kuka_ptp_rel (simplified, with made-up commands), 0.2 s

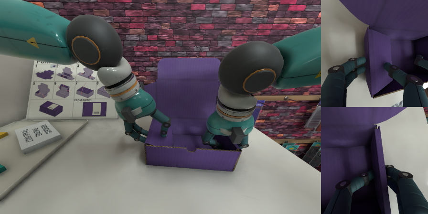R joints 78 49 -82 114 -127 87 -1, 453 -153 23, 34 -19 -92, -9 -98 17, 2, tips 0 -6 140, 12 14 146, -12 14 146. L joints 80 51 -79 116 -119 61 -7, 449 44 60, 31 -30 -90, -13 -95 27, 40, tips 0 30 145, 12 -27 147, -12 -29 147. Torso joints 479. Base. Camera 199 6 250, 92 6 -39, 7 -100 0

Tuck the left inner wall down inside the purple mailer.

R: PTP_REL {A1 -0.02, A2 0.05, A3 0.00, A4 0.02, A5 -0.01, A6 -0.04, A7 -0.02}
R: GRIP(0.0)
L: PTP_REL {A1 0.01, A2 -0.06, A3 0.01, A4 -0.03, A5 0.00, A6 0.05, A7 0.02}
L: GRIP(39.8)
